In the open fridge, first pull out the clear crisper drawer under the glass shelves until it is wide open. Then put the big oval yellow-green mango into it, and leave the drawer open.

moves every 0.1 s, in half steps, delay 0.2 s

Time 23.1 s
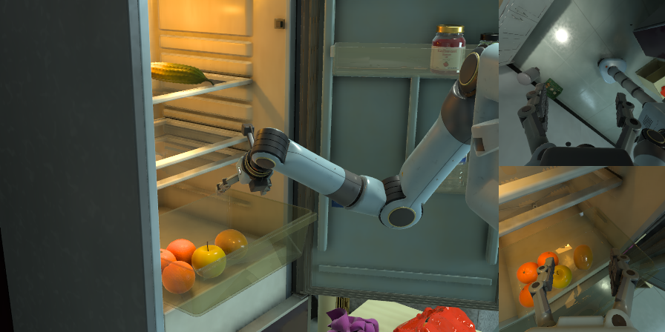C517 R494623602472563572593500536088e580621573 L551520329500600500490500600104e619486363

hold
R500500500
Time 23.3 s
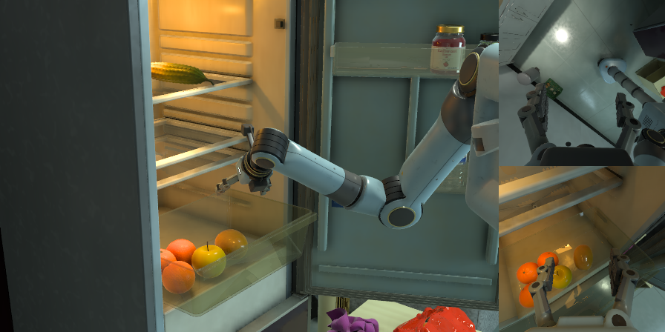C517 R494623602472563572593500536088e580621573 L551520329500600500490500600104e619486363

hold
R500500500
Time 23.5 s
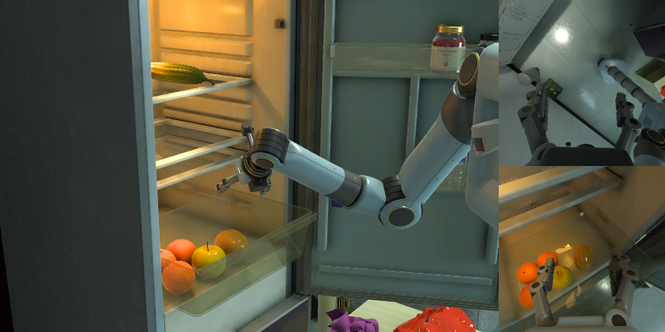C517 R494623603472563572593500536088e580621573 L551520329500600500490500600104e619486363

hold
hold
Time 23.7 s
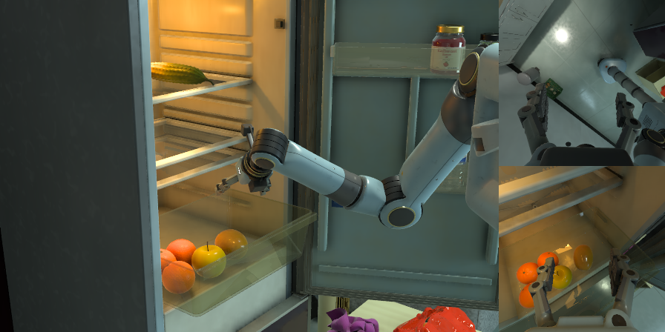C517 R494623602472563572593500536088e580621573 L551520329500600500490500600104e619486363

hold
hold
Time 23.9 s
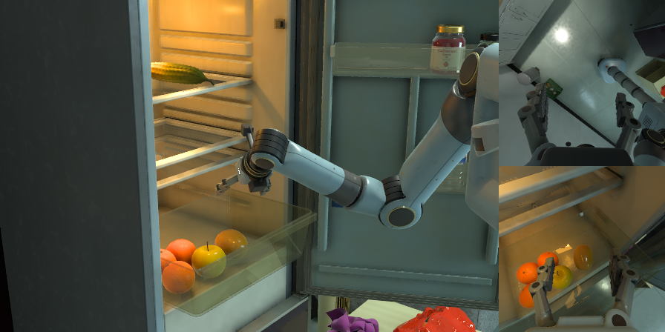C517 R494623602472563572593500536088e580621573 L551520329500600500490500600104e619486363

hold
hold
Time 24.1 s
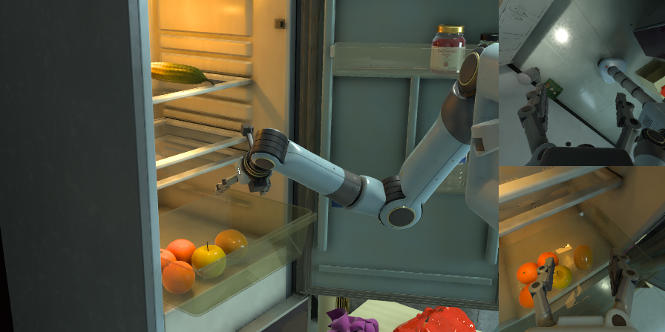C517 R494623602472563572593500536088e580621573 L551520329500600500490500600104e619486363

done
